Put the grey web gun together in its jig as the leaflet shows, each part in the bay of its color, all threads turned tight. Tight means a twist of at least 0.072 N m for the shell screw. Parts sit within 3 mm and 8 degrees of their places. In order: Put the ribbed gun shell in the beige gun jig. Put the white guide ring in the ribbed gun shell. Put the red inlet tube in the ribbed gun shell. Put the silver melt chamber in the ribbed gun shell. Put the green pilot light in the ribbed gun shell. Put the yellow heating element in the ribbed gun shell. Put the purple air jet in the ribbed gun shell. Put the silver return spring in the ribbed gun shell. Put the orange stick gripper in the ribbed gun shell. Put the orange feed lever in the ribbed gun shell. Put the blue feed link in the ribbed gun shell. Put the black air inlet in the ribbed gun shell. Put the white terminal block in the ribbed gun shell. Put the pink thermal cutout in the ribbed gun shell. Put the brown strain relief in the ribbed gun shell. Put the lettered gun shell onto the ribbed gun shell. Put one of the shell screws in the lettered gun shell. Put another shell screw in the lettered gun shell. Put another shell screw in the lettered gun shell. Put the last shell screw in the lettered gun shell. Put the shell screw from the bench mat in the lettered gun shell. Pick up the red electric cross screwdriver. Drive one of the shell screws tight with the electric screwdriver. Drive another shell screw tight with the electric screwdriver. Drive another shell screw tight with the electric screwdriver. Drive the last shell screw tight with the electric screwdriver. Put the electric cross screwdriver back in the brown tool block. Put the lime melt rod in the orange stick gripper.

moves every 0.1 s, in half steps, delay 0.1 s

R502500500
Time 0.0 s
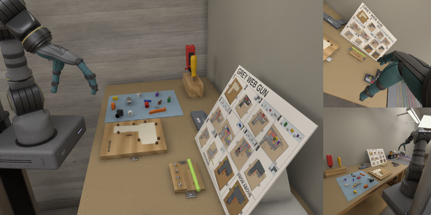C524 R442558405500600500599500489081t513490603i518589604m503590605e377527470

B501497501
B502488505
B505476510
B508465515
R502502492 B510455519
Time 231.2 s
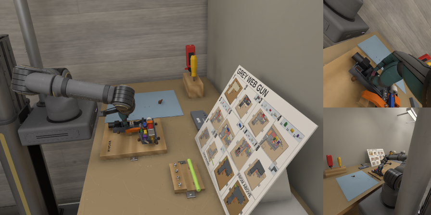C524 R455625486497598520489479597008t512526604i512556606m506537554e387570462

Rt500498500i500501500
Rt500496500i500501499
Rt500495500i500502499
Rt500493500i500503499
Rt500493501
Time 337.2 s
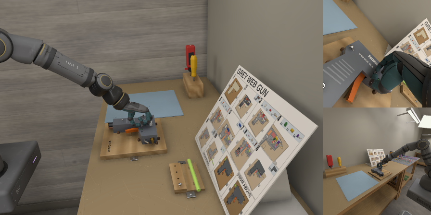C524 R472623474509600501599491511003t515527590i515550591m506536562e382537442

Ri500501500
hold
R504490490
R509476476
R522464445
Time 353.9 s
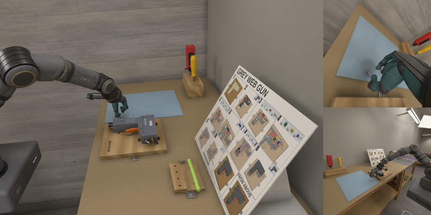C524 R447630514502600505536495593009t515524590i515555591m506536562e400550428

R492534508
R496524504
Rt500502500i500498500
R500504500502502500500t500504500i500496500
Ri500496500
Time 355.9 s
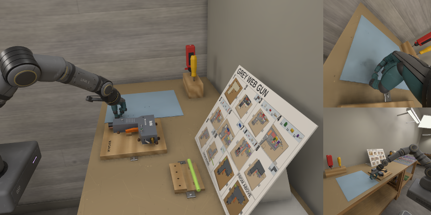C524 R446633516502600505537494593001t515528590i516546592m506536559e400550430

hold
hold
hold
hold
R500476498
R502454498500502502500
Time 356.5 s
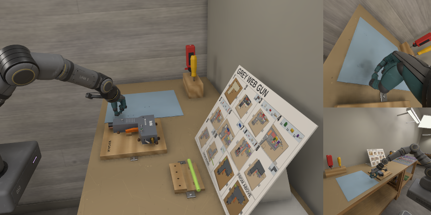C524 R446630516502600505537494593000t515528590i516546592m506536558e399549430

R512436492504516510500
R523436481509534518500
R535450469517558528500
R547466461523576533500
R553480455531586535500
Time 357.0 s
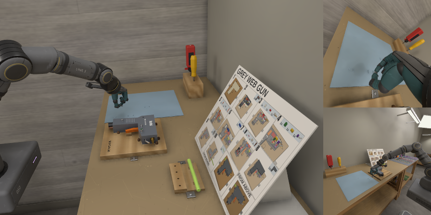C524 R449619514495599510552494585000t515528590i516546592m506536558e395545428

R555488452537590533500
R555494448543592529500
R553500449545592523500
R551506451548592515500
R547512453548592509500
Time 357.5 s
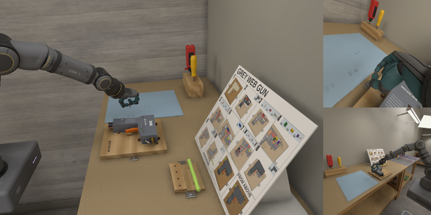C524 R458617507488592538591495541000t515528590i516546592m506536558e390540428

R545514453550592503500
R545514455548588497500
R537516461540574491500
R527516469528558491500
R515514482516536494500
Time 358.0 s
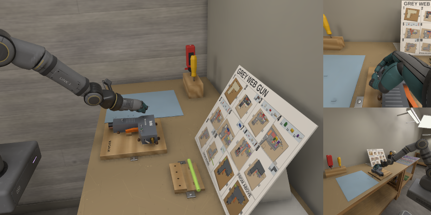C524 R470619497523570568596497471000t515528590i516546592m506536558e385538438

hold
hold
hold
hold
R508502498
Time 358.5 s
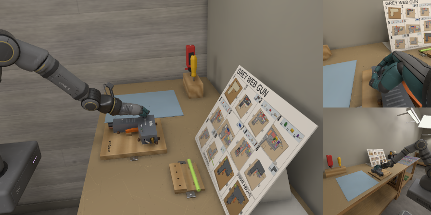C524 R472620495536564568590497456000t515528590i516546592m506536558e385539441

R512506498
R512506498
R506506498
R502506498
hold
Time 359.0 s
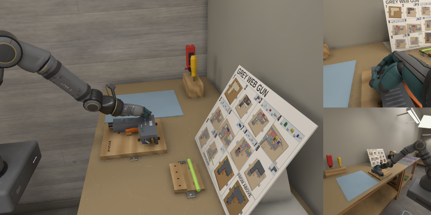C524 R474622495536564568590497456000t515528590i516546592m506536558e386540441

R500504496
hold
R500504496
R500502496
R500502498
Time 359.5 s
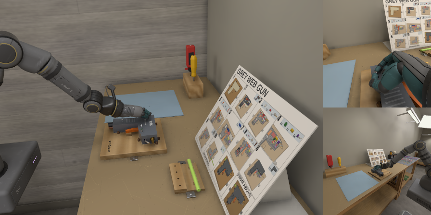C524 R473622495536564568590497456000t515528590i516546592m506536558e387540441

R498500500t500502500i500498500
R500500500i500499500
Rt500504500i500498500m499500504
R502500498t500505500
hold
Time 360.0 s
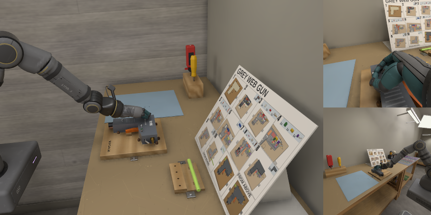C524 R473623495536564568590497456000t515531590i516544592m505536560e387540441

R500502496t500501499
Rm500500499
Rm500500498
hold
hold
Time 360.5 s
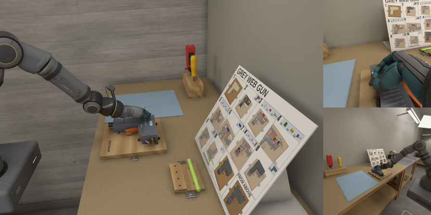C524 R473623494536564568590497456000t515532590i516544592m505536561e387540441

R502496500m500501498
R502492500
R502486500
R500482498498500500500i500499500
R500478498486504504500t500501500i500499499
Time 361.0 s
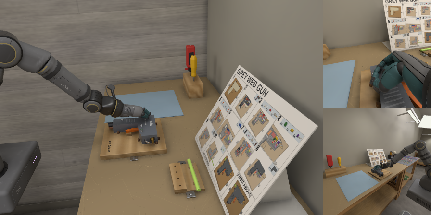C524 R473622494536564568590497456000t515532590i516543591m505537558e387540441

R500474498474508511500
R498476502468510515500i500499499
R498480504468510517500t500501500
R498486506470508515500
R498492506470508517500
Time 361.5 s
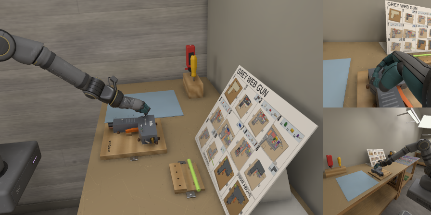C524 R473618494533578553587495452000t515532590i516543591m505537558e379538449

R496498502471510519500
R496500500467512521500e530512489
R496498502451516529500t500499500i500502500m500500501
R496498504435520540500t500495501i499508501m500500502
R494500506435520546500t500492502i499511501
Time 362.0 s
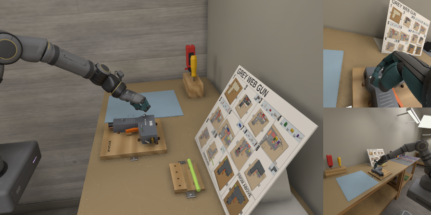C524 R473617494524593527584494445000t515532590i516544591m505537559e382540449

R492502504447518541500t500493500i499510500m500500502
R494500500467510527500m500500502
hold
hold
hold
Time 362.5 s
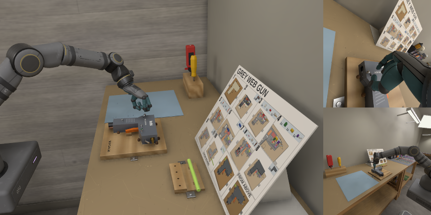C524 R471618494504600497579495440009t515524590i515555591m505537562e391552457

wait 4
R500498496
hold
hold
hold
R508510502500480500500
R516522504500462500500
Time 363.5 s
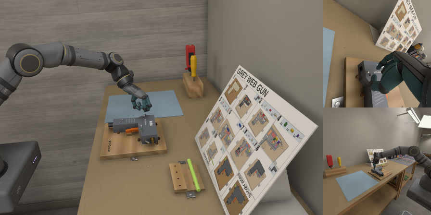C524 R471618494504600497580495440009t515524590i515555591m505537562e391552457

R516532504500460500500
R512532502502470500500
R506524502
R502512500t500503500i500498500
R500506498t500505500i500496500
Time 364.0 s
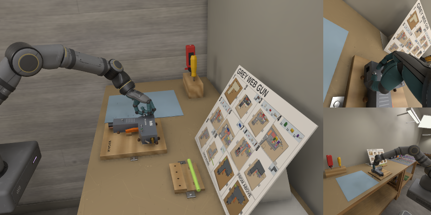C524 R474623495505600498591495458009t515524590i515555591m505537562e392551455

Ri500496500
Ri500495500
R502500498i500495500
Ri501495500
Rt500502500i501495500
